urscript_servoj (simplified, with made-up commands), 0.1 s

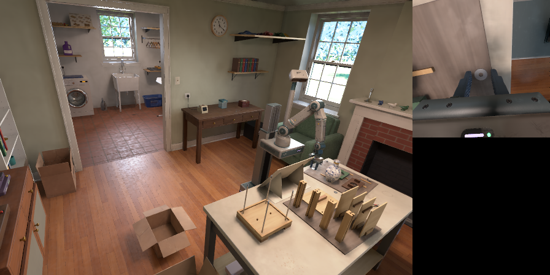R joints -16 31 -8 134 15 15 84, 415 52 21, 1 0 -100, -100 -1 -1, 38. Torso joints 495. Base. Camera 1416 -1686 1062, -79 46 -42, 48 88 5
servoj([-0.2758, 0.5436, -0.1422, 2.3333, 0.2564, 0.2699, 1.4660])
rq_move(168)
set_torso([0.495])
set_base([0.000, 0.000, 0.0000])

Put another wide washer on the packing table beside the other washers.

servoj([-0.2724, 0.5462, -0.1402, 2.3346, 0.2572, 0.2663, 1.4635])
rq_move(210)
